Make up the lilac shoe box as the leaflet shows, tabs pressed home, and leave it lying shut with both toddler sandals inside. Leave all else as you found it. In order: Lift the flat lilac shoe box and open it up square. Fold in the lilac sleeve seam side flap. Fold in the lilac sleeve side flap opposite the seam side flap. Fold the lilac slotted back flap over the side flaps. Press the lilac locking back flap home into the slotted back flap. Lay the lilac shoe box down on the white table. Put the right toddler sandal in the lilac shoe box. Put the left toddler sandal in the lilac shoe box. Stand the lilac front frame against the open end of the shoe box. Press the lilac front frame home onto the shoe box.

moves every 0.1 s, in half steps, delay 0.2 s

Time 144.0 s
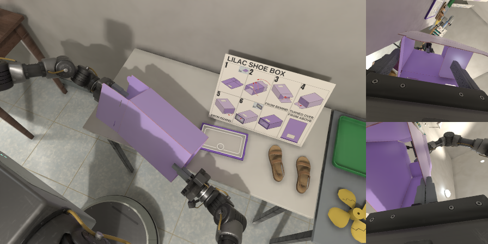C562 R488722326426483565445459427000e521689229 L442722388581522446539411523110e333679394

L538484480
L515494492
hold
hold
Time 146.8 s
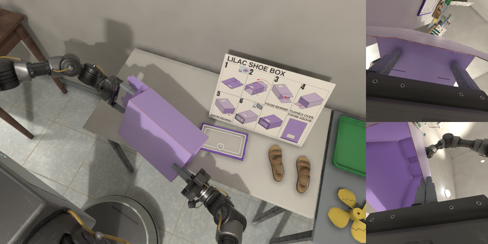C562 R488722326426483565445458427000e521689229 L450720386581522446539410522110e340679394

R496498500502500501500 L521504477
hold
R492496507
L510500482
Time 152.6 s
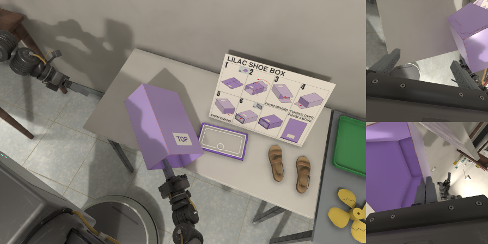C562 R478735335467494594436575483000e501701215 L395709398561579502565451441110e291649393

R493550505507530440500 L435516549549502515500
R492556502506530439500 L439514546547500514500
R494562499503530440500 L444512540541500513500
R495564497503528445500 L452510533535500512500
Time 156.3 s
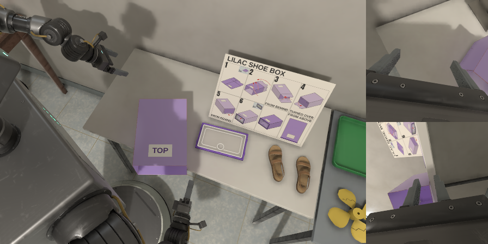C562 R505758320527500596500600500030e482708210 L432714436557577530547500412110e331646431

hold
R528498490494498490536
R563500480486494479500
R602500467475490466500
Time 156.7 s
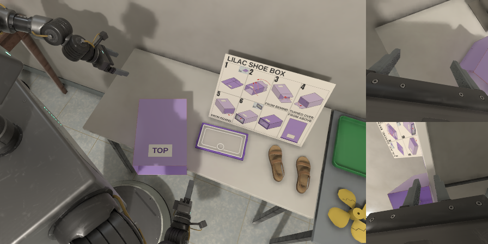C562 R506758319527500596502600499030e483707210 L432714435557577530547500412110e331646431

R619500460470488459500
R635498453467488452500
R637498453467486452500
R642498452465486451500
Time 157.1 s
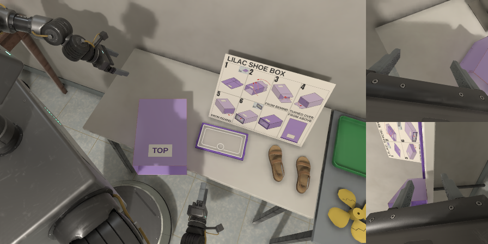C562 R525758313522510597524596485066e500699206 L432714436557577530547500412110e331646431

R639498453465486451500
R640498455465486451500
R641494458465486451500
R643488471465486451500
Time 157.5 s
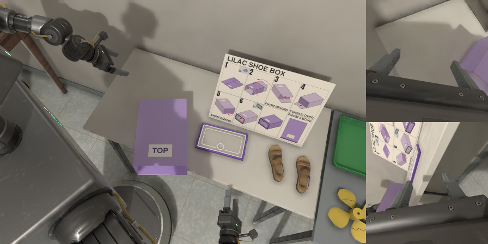C562 R555758303519527594559574467066e518687205 L432714436557577530547500412110e331646431

R643482484465486451500
R644472503464486449500
R638464518464488449500
R632456533466488450500
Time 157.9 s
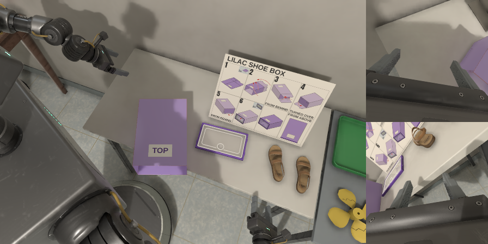C562 R583755299521542588582542460065e531678211 L432714435557577530547500412110e331646431

R633454549470488454500
R598468546473490465500 L503504504
R565472531481494476500 L500500500
R531482514490496485500 L496498498
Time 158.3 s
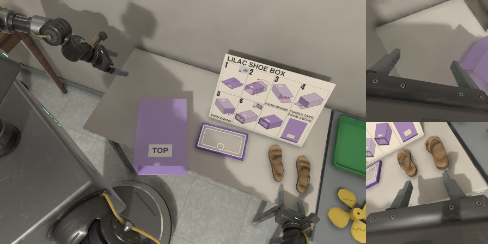C562 R606747306529552580592507462066e541671223 L432715436557577530547500412110e331646431

hold
hold
hold
R500500500
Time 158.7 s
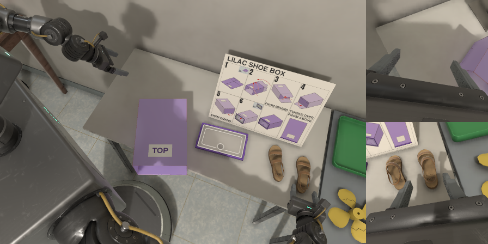C562 R610744308531554578593499464066e543670226 L431714435557577530547500412110e331646431

R508510515
R521530541
R529548564
R530550566
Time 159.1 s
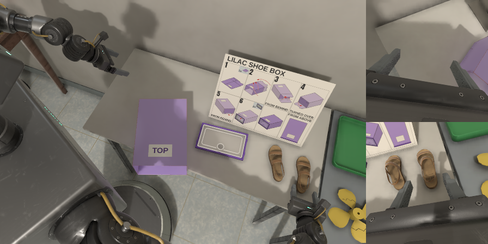C562 R611746309531554578593500463066e544672231 L432714435557577530547500412110e331646431

R522538548
R510518524
hold
hold
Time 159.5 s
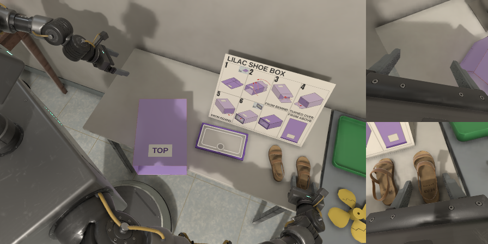C562 R616754321531554579593500464066e544678250 L432715436557577530547500412110e331646431

R500500500500500500460
R502500501500500500460
R499500502500500500460
R500500500500500500460
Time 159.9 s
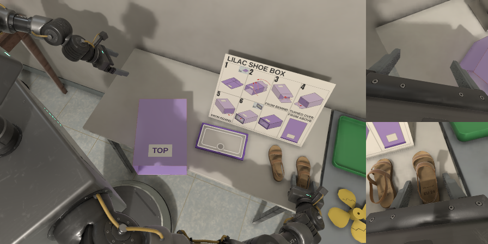C562 R617754320531554579593500464066e544678250 L432714435557577530547500412110e331646431

R498500499502500501471
hold
hold
L500500500
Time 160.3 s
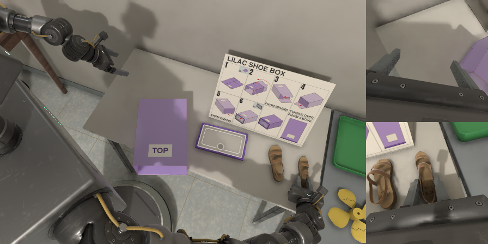C562 R616754320531553579593500464022e544678251 L432714436557577530547500412110e331646431

hold
hold
R500468500
R494434499
R475406491500494500500
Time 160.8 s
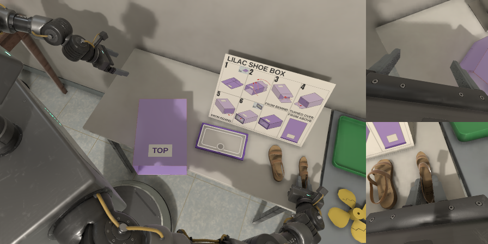C562 R616753321531554579593500463023e544678249 L432715436557577530547500412110e331646431

R442408485500488500500
R409436476500482500500
R381468472501478503500
R369492470501476503500
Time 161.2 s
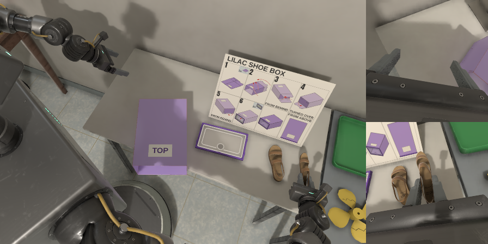C562 R607737318526554580595500469023e546667228 L432714435557577530547500412110e331646431

R369496470501476503500
R365500468501474503500
R363500467501474503500
R363500467501474503500
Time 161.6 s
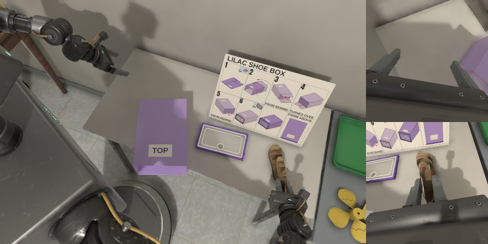C562 R582736312513555583599501484023e542661212 L432714435557577530547500412110e331646431

R366500466502476501500
R368502467502476501500
R368502467499476502500
R364504470499476502500
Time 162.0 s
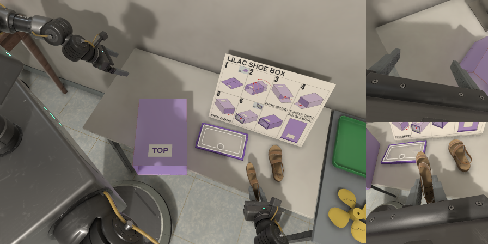C562 R556736306499554584600502500023e538656203 L432714436557577530547500412110e331646431

R365504472501476503500
R366510478501478503500
R366512482501480503500
R366518487499484502500
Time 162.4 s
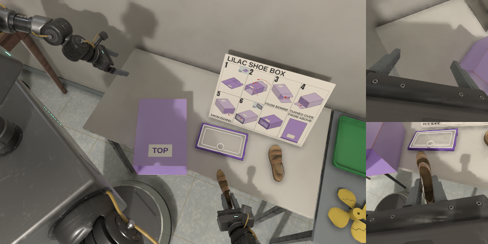C562 R527737300484555582599503517023e535654198 L432714435557577530547500412110e331646431

R368520492499486502500
R369524497499486502500e486542508
R370526500501488503500
R370530505501488503500
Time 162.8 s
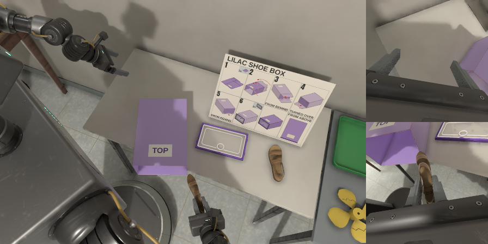C562 R501741298476555580596504526023e532660197 L432714435557577530547500412110e331646431

R374534507501490503500
R392530510
R412524507499494502500
R447514505
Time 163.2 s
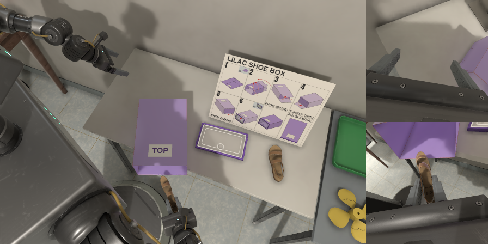C562 R481747300471554579595505531023e526673200 L432714435557577530547500412110e331646431

hold
R498502499
hold
hold
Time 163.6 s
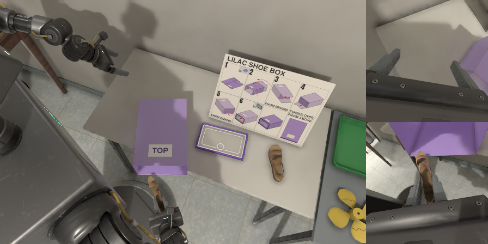C562 R474749300470555578594506533023e524677201 L432714436557577530547500412110e331646431

R491500529501504498500
R481504560501508498500
R471506591500512500500
R471508605500516500500
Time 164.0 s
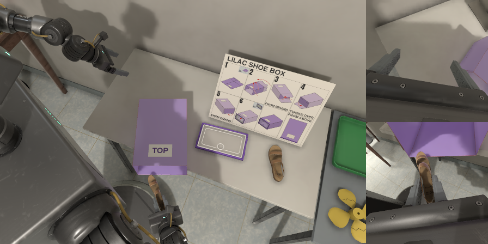C562 R471749307472554579595505530023e522681204 L432714435557577530547500412110e331646431

R470506614501518498500e458588577
R471508612502518496500
R478510608502520496500
R481510606502520496500
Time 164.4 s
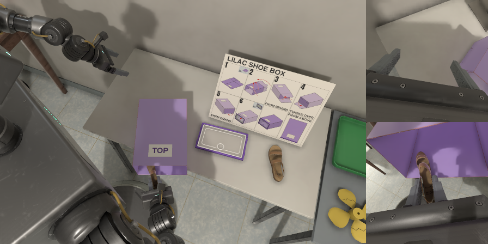C562 R466751329482554582598504519023e514698218 L432714436557577530547500412110e331646431

R486512588500516496500
R491512563500512496525
R495510534
hold
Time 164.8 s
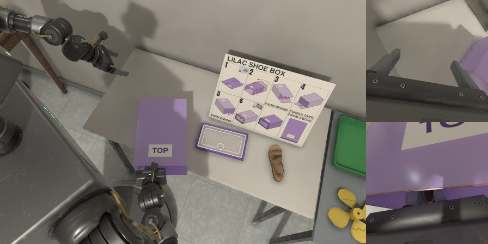C562 R463753344491554584600501509027e504709231 L432715436557577530547500412110e331646431

hold
hold
hold
R500500462
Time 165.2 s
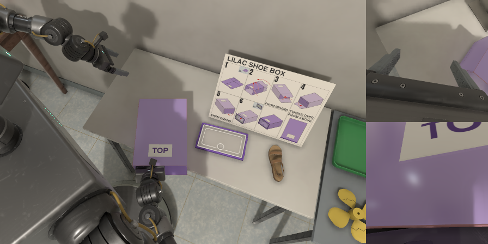C562 R463754345493554584600501508048e502710232 L432714435557577530547500412110e331646431

R503500422
R521500386
R543498378501502498518
R577498387
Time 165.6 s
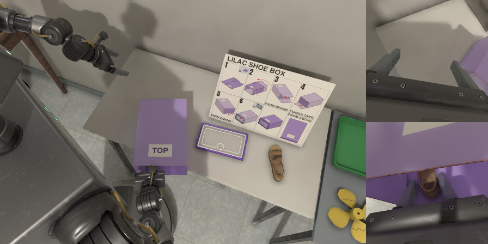C562 R464754333492554584600501508048e504706222 L432715436557577530547500412110e331646431

R605496407
R626494432502502501500
R636496442e576406464
R639496446500502500500e568408471
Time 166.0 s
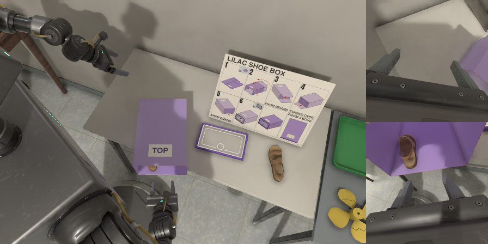C562 R483753314494554584600501507066e516689206 L432714435557577530547500412110e331646431

R639494446e557412474
R638494447500502500500e543422475
R640494448500504500500e536428481
R639494457
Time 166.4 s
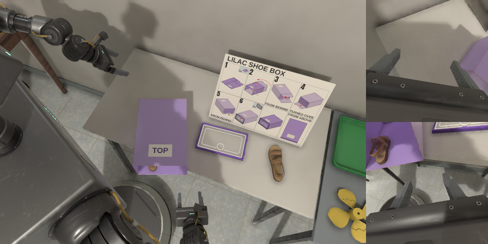C562 R513752302495554584600501506066e527672201 L432714435557577530547500412110e331646431

R641492467499502497500
R646492482499502497500
R646490495501504498500
R644488515500504500500
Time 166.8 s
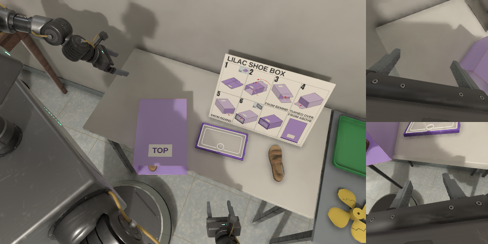C562 R537751297496554584600500504066e533662200 L432714435557577530547500412110e331646431

R643486530
R637484549498502499500
R631484560
R626482573501504498500
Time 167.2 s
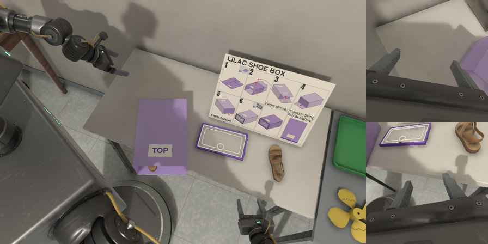C562 R565748301498554584600500503066e538664208 L432714435557577530547500412110e331646431

R617484577
R597486569
R573488553498502499500
R541494529
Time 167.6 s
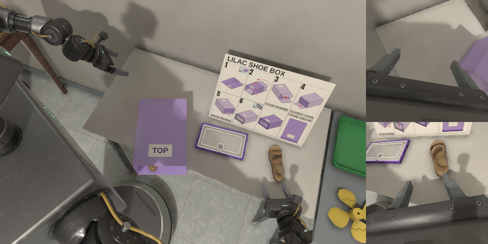C562 R587745315499553585600500501066e545668226 L432714436557577530547500412110e331646431

hold
hold
hold
hold
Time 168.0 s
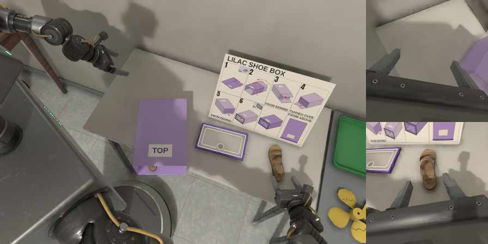C562 R592744319500554584600499500066e546668232 L432714436557577530547500412110e331646431

R503524531
R505546562500498500500
R501556578
R501546564
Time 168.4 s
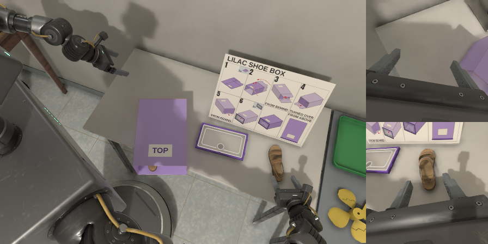C562 R593750326499554584600500501066e546671239 L432714435557577530547500412110e331646431

R500528538
R500510516
hold
R498500499500500500460
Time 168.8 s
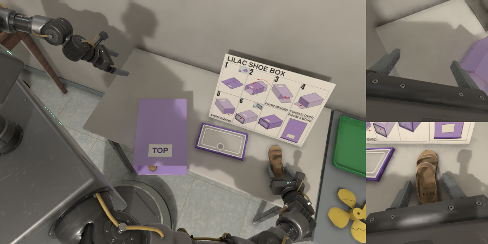C562 R593754333499554584600499501066e545676252 L432715436557577530547500412110e331646431

R500500500500500500460
R500500500500500500460
R500500500500500500466
hold
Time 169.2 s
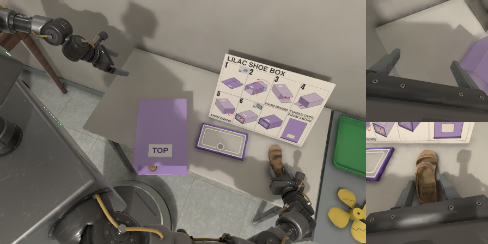C562 R593755333499554584600499501040e545676252 L432715436557577530547500412110e331646431

hold
hold
hold
R495468493500500500496
R484440482
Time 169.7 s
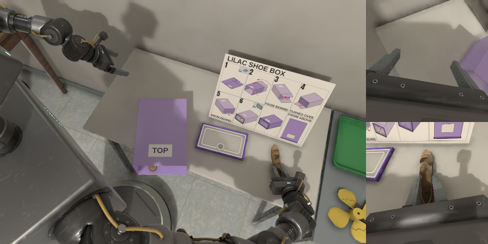C562 R593754333499554584600500501023e545676252 L432714436557577530547500412110e331646431

R455432466500496500500
R417456453500490500500
R387478443502486501500
R376492440502486501500
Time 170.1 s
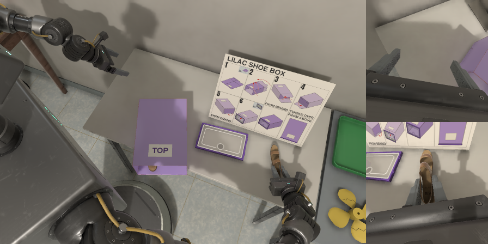C562 R585745328497555584600499504023e546669234 L432714435557577530547500412110e331646431

R370498438502486501500
R370498438502486501500
R370498438502484501500
R368498437500484500500
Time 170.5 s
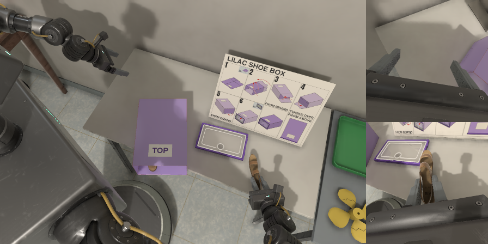C562 R561744316490554583599499512023e541665215 L432714436557577530547500412110e331646431

R370500438500484500500
R367502439499486502500
R371502444501486503500
R367504451502486501500
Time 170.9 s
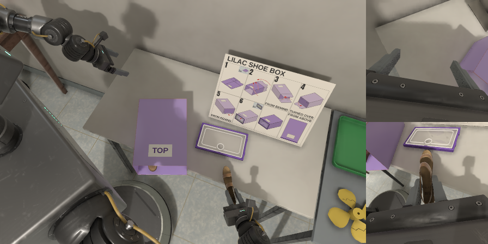C562 R535744304482555582598499522023e537660203 L432714436557577530547500412110e331646431

R364512465502486501500
R365520484500486500500
R381526501500488500500e488540509
R404524509500492500500
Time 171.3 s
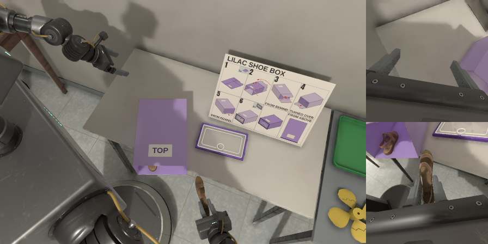C562 R509746297474554580595500531023e533661199 L432714435557577530547500412110e331646431

R444516511
R478506504499498502500
hold
hold
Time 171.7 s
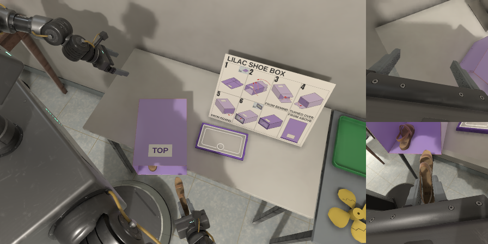C562 R496749298471554579594500534023e531667201 L432714436557577530547500412110e331646431

hold
hold
R489502533503504499500
R480506566503508499500
R467508598503514499500
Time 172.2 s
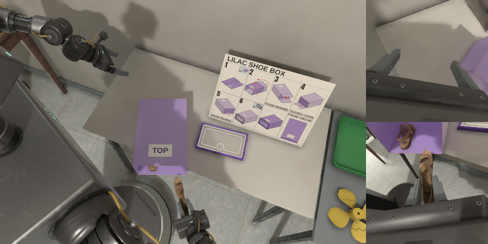C562 R496749298471554579594500534023e531668201 L432714436557577530547500412110e331646431

R467508607500518500500
R463508614500522500500
R467508616500524500500
R468508614500528500500
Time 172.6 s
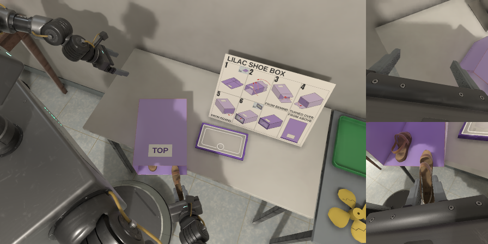C562 R491751317479553582597500525023e527683212 L432715436557577530547500412110e331646431

R472508606500530500500
R479510589500524500500
R488512569500516500525
R494510536
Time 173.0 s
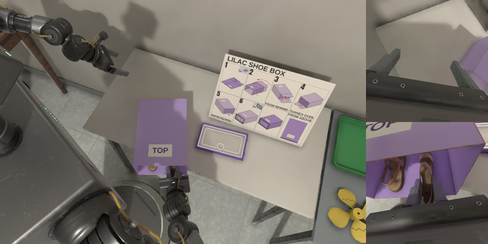C562 R484753340495553584600500506023e517700226 L432714436557577530547500412110e331646431

R498504512501504498500
hold
hold
hold
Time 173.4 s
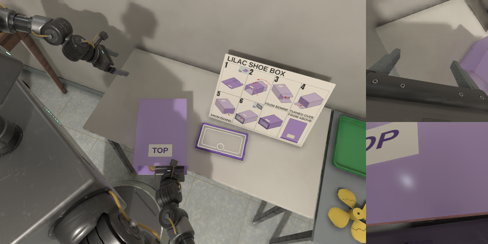C562 R483754345499553585600499502048e513704230 L432714436557577530547500412110e331646431

hold
hold
R502500467499502502500
R503500431497504505500e506474447
